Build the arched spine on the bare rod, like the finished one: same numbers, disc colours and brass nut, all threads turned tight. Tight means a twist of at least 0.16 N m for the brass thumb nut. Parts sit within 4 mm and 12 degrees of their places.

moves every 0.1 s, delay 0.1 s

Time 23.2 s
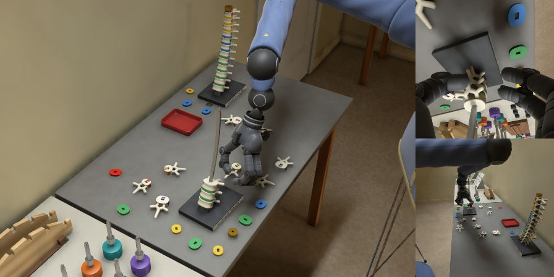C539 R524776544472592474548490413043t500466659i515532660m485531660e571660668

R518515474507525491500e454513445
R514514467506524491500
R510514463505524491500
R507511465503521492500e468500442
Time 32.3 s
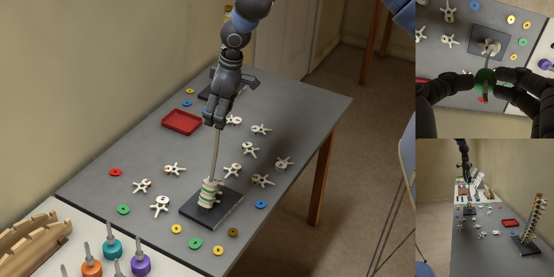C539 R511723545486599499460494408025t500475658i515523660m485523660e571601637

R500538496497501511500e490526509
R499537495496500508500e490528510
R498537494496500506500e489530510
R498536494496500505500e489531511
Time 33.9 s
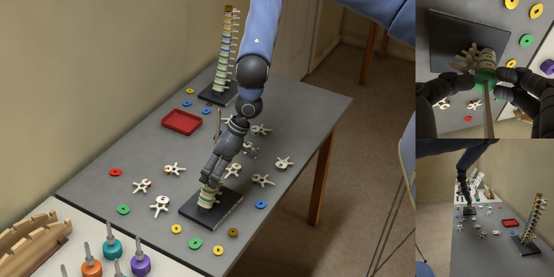C539 R506772538463591483463469413026t500475658i515523660m485524661e557639645

Rt500494500i500507500m500506500
Ri500505500
hold
hold
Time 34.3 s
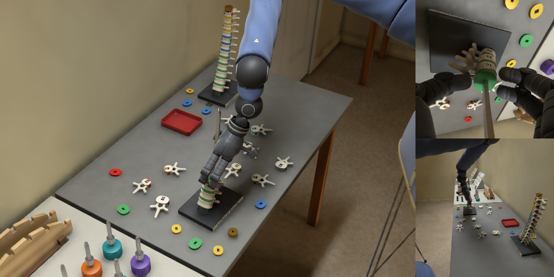C539 R506772538463591483463469413038t500469658i515529660m485530661e557639645

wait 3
R504492500t500496501i500504500m500503500
R508484501500499500500
R519478502500493500500t500497500m500503499e515486514
R529477502501485500500t500498500i500502500
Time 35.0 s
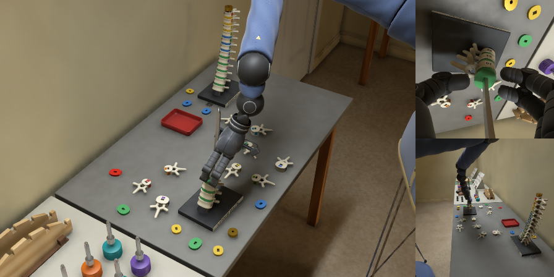C539 R508769539463591483463469412043t500466659i515532660m485532661e558637647

R534487503502476499500t500498501i500502501m500503501
R533499507503468498500m500502501e524507533
R525506517503465499500e528511536
R515507527503466499500i500501500e530513537
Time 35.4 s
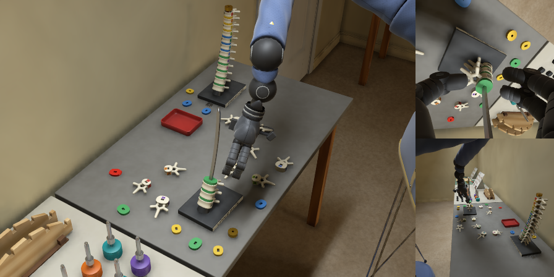C539 R521763540471592474495471404048t500464660i515534661m485535661e568634657

R509508534503466499500e531511536
R506508538502465499500e529509530
R503509540503465500500e525518528
R501509542503466501500e520518522
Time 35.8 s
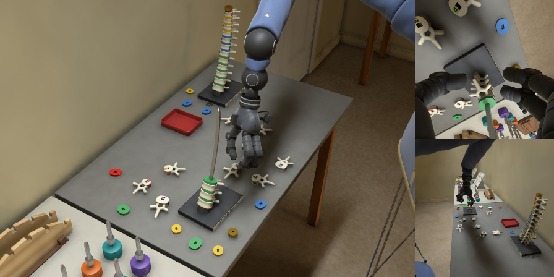C539 R527767554487593466544474414049t500464660i515535661m485535661e581638671

R500509541503468500500e515513517
R499508540503469501500e510513511
R499508540503469502500e506509506
R500508540503469502500e504510505
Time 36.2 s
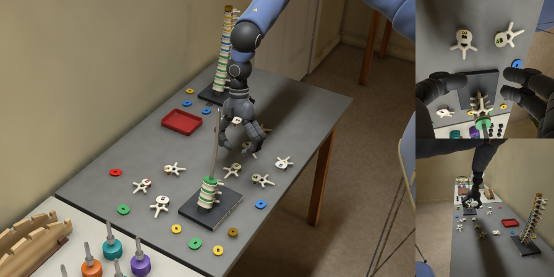C539 R527771573503594466581478446049t500464660i515535661m485535661e588644679

R500508540503468502500e501509503
R500509540503468502500e498507500
R499509540502469502500e498508500
R499509540502469502500e497504499
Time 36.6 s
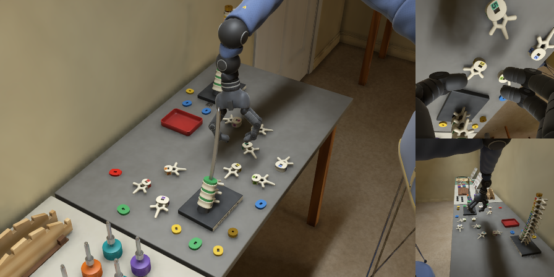C539 R528775592515595473598482489049t500464660i515535661m485535661e591648681

R500508540502469502500e496498497
R499508540502469503500e497506499
R499508540501469503500e498508500
R500508540501468502500
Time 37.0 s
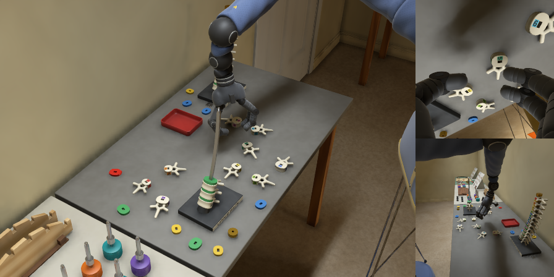C539 R528780610522596481592486535049t500464660i515535661m485535661e591649682

R500508540501468502500
R500508539501469502500
R501508540500469502500
R500507539500469502500e501493499
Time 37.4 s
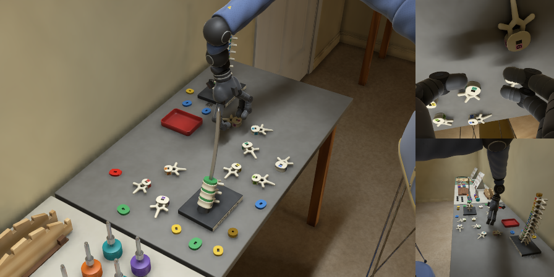C539 R528784628525596492566489574049t500464660i515535661m485535661e591648682

R500505531500476502500
R500503520501484502500
R501501510501491501500
hold
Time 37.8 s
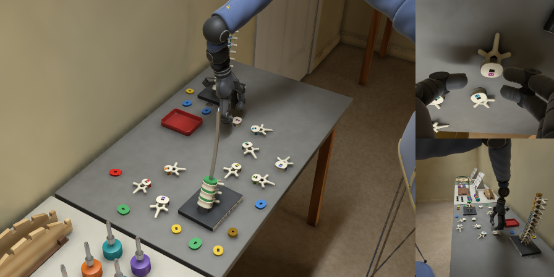C539 R528787643524597499535492593049t500464660i515535661m485535661e593646682

hold
hold
R502503499500503500500
R504508500500506500500e503517506
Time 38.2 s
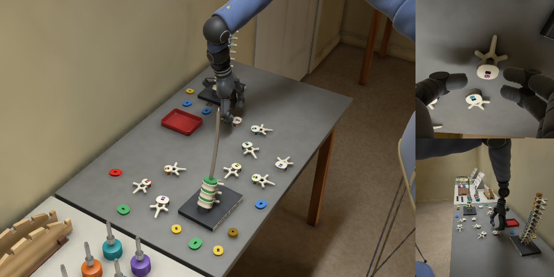C539 R528788644524597500533492594049t500464660i515535661m485535661e592646682

R506513502500508500500e507524510
R507517502500509500500e507522509
R506517501
R505514499500502501500
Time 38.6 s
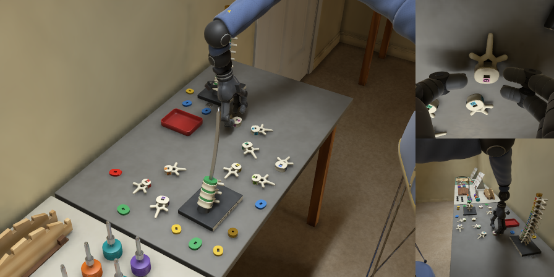C539 R530794644524597497543492590049t500464660i515535661m485535661e595653685

R504510498
R503506499
hold
hold
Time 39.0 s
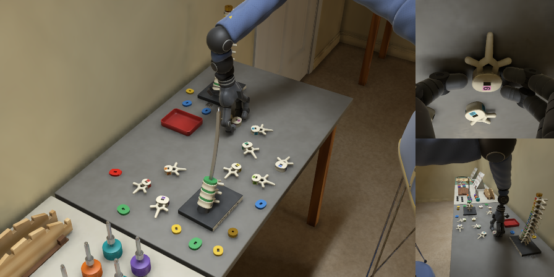C539 R532799644524597497545492589049t500464659i515535661m485535661e595656686

Rt500504499i500496499m500496499
Rt500511499i500488499m500488499
Rt500502500i500498500m500498500
Rt500506498i500495498m500495498
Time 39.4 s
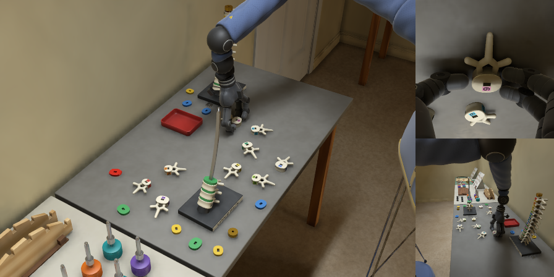C539 R532799644523597497545492589042t500467659i515532660m485531660e596657686

Rt500506497i500495498m500496498
hold
Rt500503499i500496499m500497499
Rt500503499i500496499m500497499
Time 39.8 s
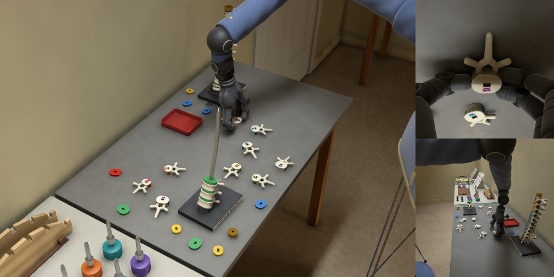C539 R532799644524597497545492589034t500472657i515529659m485527659e595657686

hold
Rt500504499
hold
hold
R500498499
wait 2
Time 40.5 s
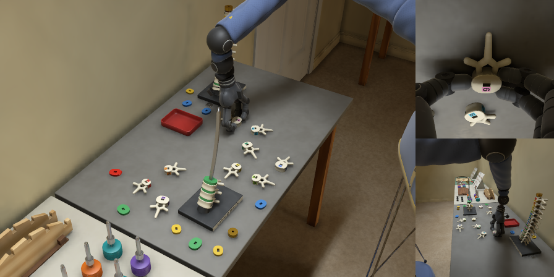C539 R532799644524597497545492589034t500472658i515528660m485527659e595657686

hold
R501490500
R501480499
R500466493501503500500
R499456486501507500500e505483500
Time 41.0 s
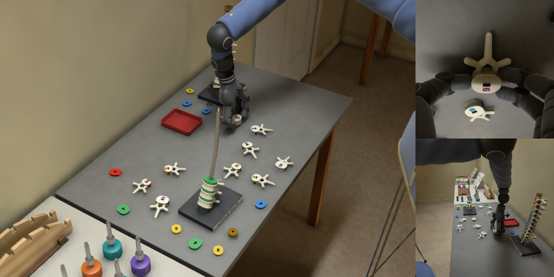C539 R532795644523597497545492589034t500472658i515528660m485527659e597655687

R496451475500512500500t500505498i500495499m500496499e502483498
R495452466500516499500i500494499e498485496
R493454461500519499500t500506498i500494498m500495499e495487494
R492454459499520500500t500507498i500494498e497487495
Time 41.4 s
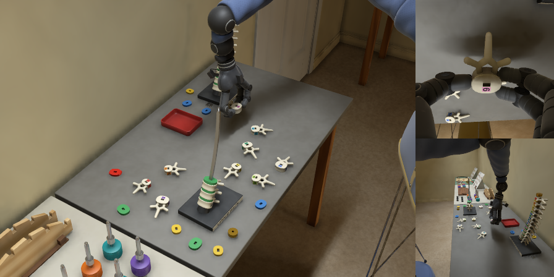C539 R530775634522597494559491580033t500472658i515528660m485527659e599647686

R493454458499521500500i500493498e498485495
R494453458500521500500
R493454458500521500500
R493454458499521500500
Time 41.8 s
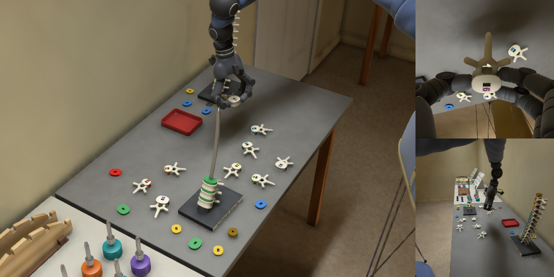C539 R526756616519597488582492557033t500472658i515528660m485527660e598640684

R494455458499520500500
R493455459499520500500e493484490
R493454458499520500500e493483489
R494454458499521500500e492484488
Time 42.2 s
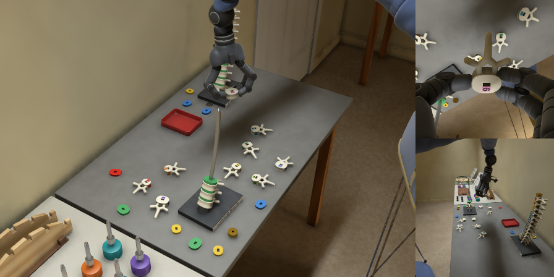C539 R522736598513598482595492529033t500472658i515528660m485527660e595633680

R494455458499521500500e491485487
R493456459499520500500e490482484
R493460458499520500500e493469479
R493463457500520500500e497458475
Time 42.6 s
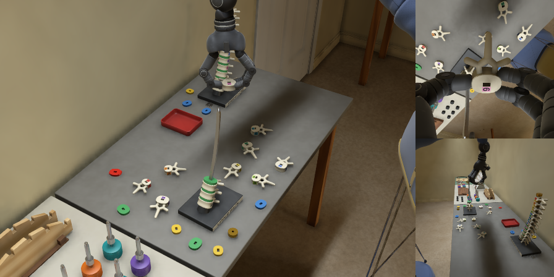C539 R518716580507598479600492498033t500472658i515528660m485527660e591624673

R494469456500519500500e493467475
R494475456499519500500e487483478
R492485456499519500500e482494479
R492494456500518501500e478499478
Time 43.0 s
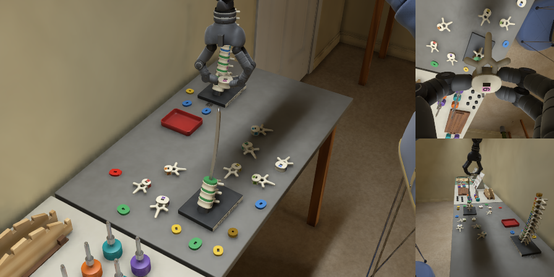C539 R514703561501598478594492468033t500472658i515528660m485527660e586609661

R493502456499516501500e477502477
R494506458499514500500e477503478
R496506469499510500500
R498504481500506501500
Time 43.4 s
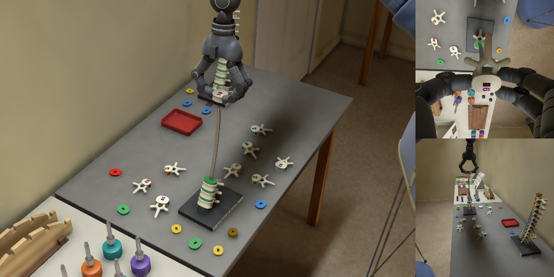C539 R510703542496598479584492446033t500472658i515528660m485527660e576608650

R500501490500503501500t500506498i500494498m500496499
R500499494499502501500t500504498i500495498m500497499
hold
hold
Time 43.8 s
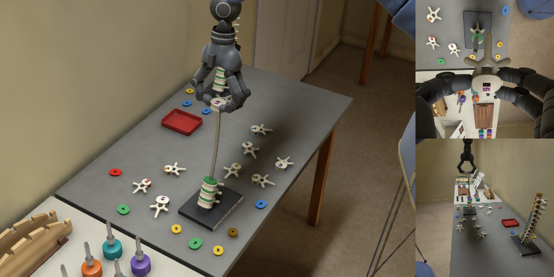C539 R508705537493598479580493440033t500472658i515528660m485527660e573609647

Rt500505498
hold
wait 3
R502500499
hold
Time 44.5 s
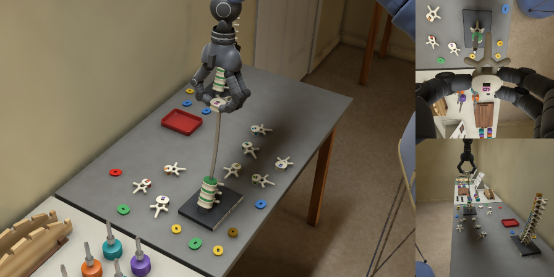C539 R508705537493597479580492440033t500472658i515528660m485527660e573609647

hold
hold
R501499505501500499500
R502501511501500498500
R503503515501500498500
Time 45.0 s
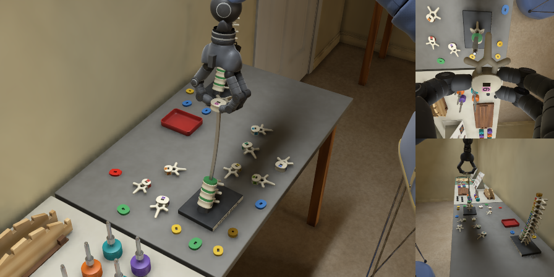C539 R509705538494598479580492440033t500472658i515528660m485527660e573609647

R502504516
R502504512501499499500
R502505506e502502504
R501505501
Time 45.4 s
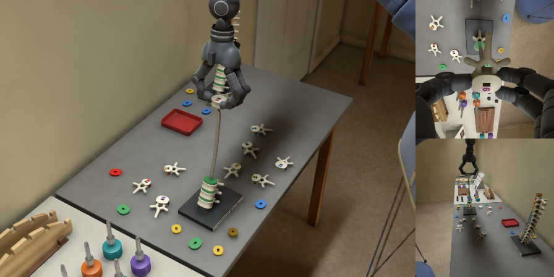C539 R510707545496598480580491441033t500472658i515528660m485527660e575611651

R501505499
R501505499
R501505499
R501506499
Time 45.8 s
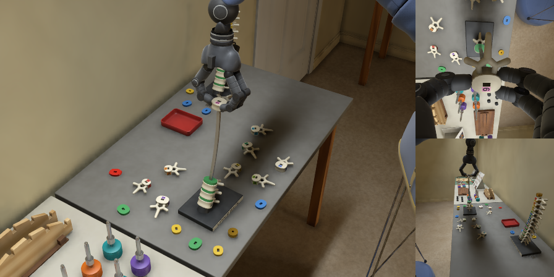C539 R510710545497598480580491441033t500472658i515528660m485527660e575612651

R501508499
R501511499499500501500
R501513499498500502500
R501518499497500502500
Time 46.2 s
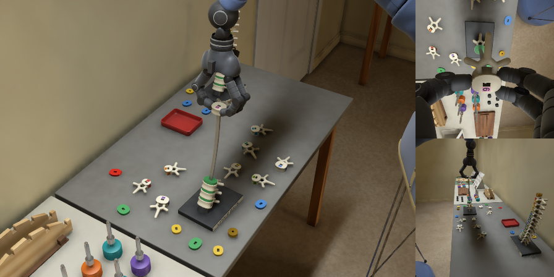C539 R510714545496598480580491441033t500472658i515528660m485527660e574614652

R501524498495500503500e501522515
R500530497494500504500i500494498e503527519
R500534497493501504500t500506498m500496499e503533521
R499535496493501504500i500493497e502534520
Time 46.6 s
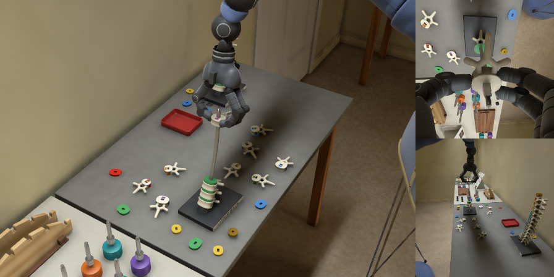C539 R509725545492596474580491441033t500472658i515528660m485527660e574623658

R499535496493500504500i500494498e502533517
R498536495494500503500t500505498m500497499
R498535494495500503500i500495498
R497534493495500503500
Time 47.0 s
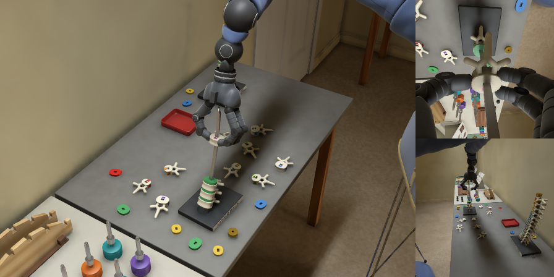C539 R508742543487593465580489442033t500472658i515528660m485526660e574637664

R497535493495500504500e499530508
R497536493496500504500i500494498e498530506
R496534492496500503500i500495498e498531506
R496530492496500503500e499527505
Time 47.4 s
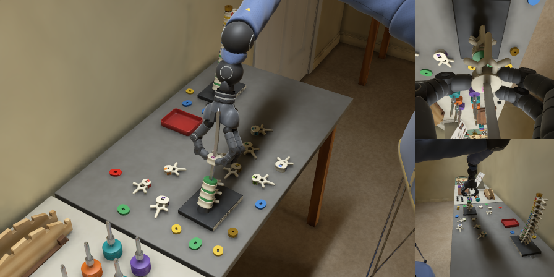C539 R506758541483589459581489442033t500472658i515528660m485526660e572649667

R497524493497500503500i500494498e499521503
R498515495498500502500i500495498e500515503
R499508497t500504499i500496499m500498499
Rt500501500i500499500m500499500
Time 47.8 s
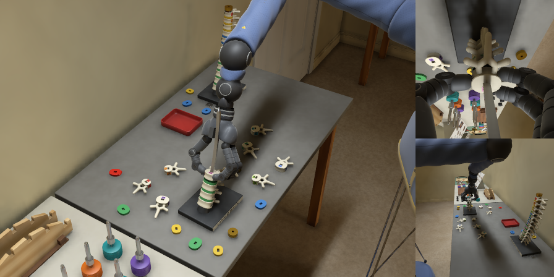C539 R505769538480587454582489443033t500472658i515528660m485526660e572658668

Rt500499500i500501500m500501500
Rt500498500i500502500m500502500
Rt500496500i500503500m500503500
Ri500503500m500503500
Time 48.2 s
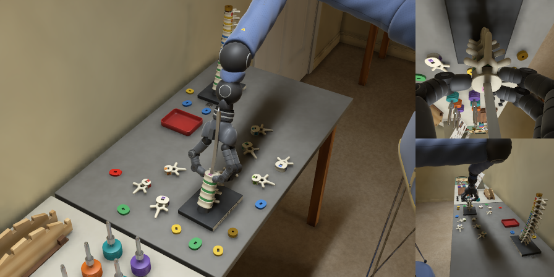C539 R504770538480586454582489443036t500470658i515529660m485528660e571659668

Rt500497500i500503500m500503500
Ri500501500m500503500
hold
hold
hold
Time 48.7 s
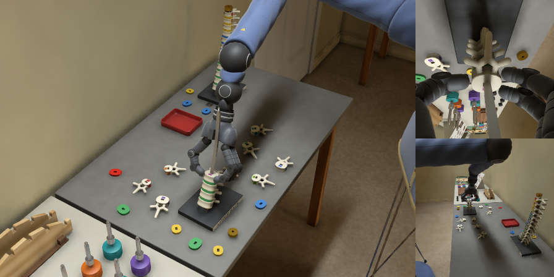C539 R504770538480586454582489443043t500467658i515532660m485532660e571659668

hold
R502493502
R506486505500501501500
R516482507501507500500
R526483506502513499500t500499501i500501500m500501500
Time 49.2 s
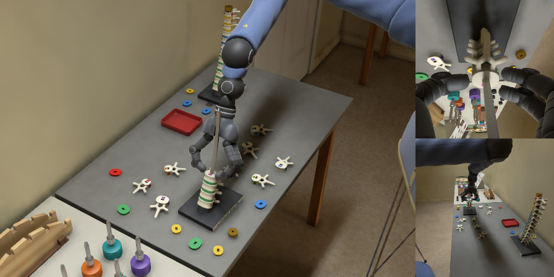C539 R506766540478586454580489441043t500467658i515532660m485532660e573658669

R535495499503520498500
R540509491504526497500t500499500
R538514487504528496500
R532513486504526496500
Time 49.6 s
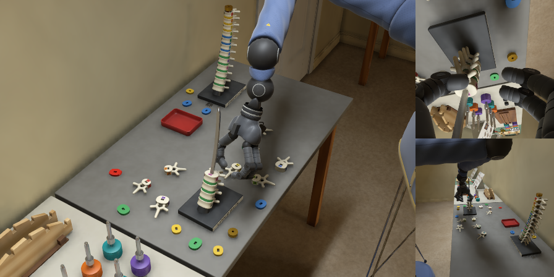C539 R521766539468589467556490418045t500466659i515533660m485533660e573656669

R526512485504526496500
R516512482503527495500
R507512479503527495500
R498513477503529494500e460490431
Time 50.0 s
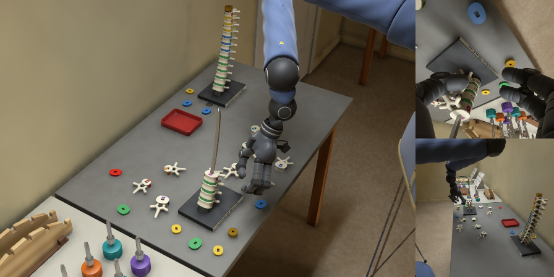C539 R530772533465592484519491402045t500466658i515533660m485533660e556653649

R490513474502531494500e465493432
R481512471501531494500e472496437
R475511471500531494500e478493439
R471510472500530494500e484483443
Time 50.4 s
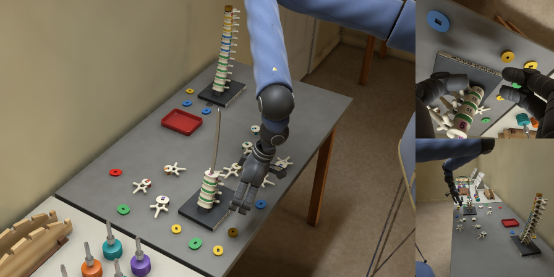C539 R524778522471596501472493404045t500466658i515533660m485533660e541650620

R470509473499527495500e488491452
R470508473498526496500e490507466
R469509474497526496500
R469510475497525496500
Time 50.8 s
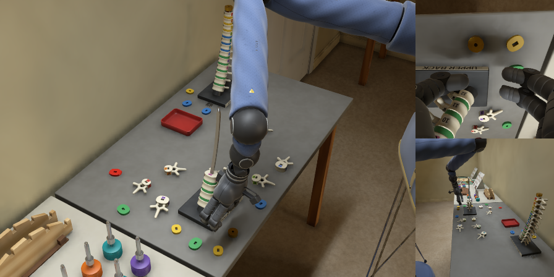C539 R510783511481598510434495425045t500466658i515533660m485533660e534647598

R469509475497524497500
R474507478497521498500
R481505484498516499500e496509481
R489502490499509500500e499496487
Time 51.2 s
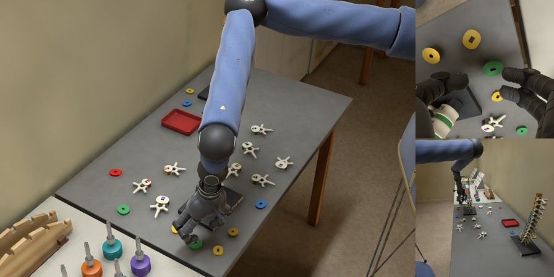C539 R498787501491599511412498452045t500466658i515533660m485533660e530656587

hold
hold
hold
hold
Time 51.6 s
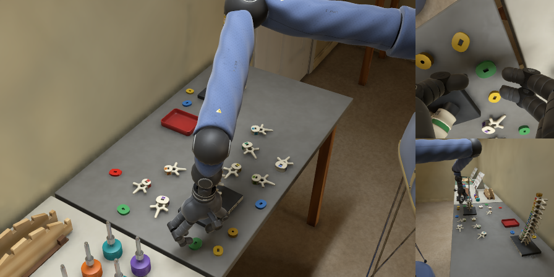C539 R496788500491599511410497456045t500466658i515533660m485533660e530655584

hold
R500504499
R500509500
R499515502500501500500
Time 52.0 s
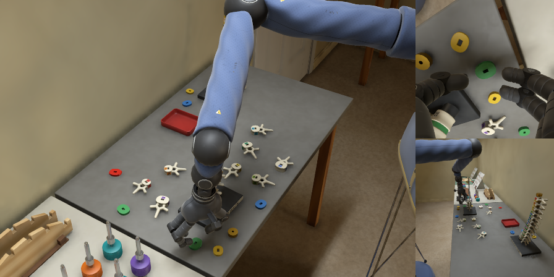C539 R496789500491599511410497456045t500466658i515533660m485533660e530655583

R498518503
R499518502
R500516501
R500511501
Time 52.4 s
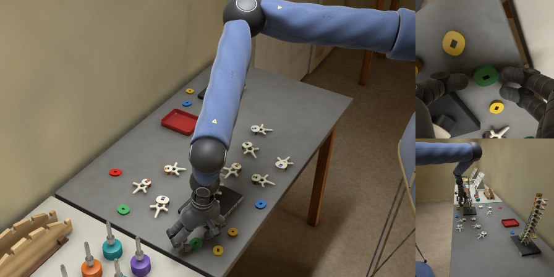C539 R495797501492599511410497457045t500466658i515533660m485533660e529661584

R500505500e500502500
R500501499
hold
hold
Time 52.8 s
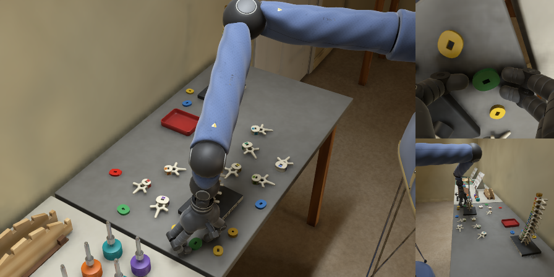C539 R495800501491599511410497457045t500466658i515533659m485533660e529662583

Rt500506500i500496501m500495500
R501500500t500512500i500489501m500488500
Ri500489501m500488500
Rt500500499i500499500m500499499
Rt500500498i500500499m500500498
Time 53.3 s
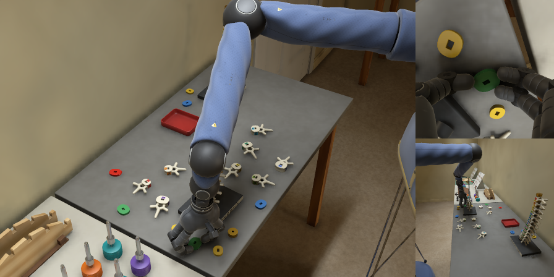C539 R494799501491599511410497457030t500474659i515526660m485525661e529662584

Rt500501498
R501500499t500503499i500498500m500498499
Rt500503499
Rt500504499i500497500m500497499
Rm500496499
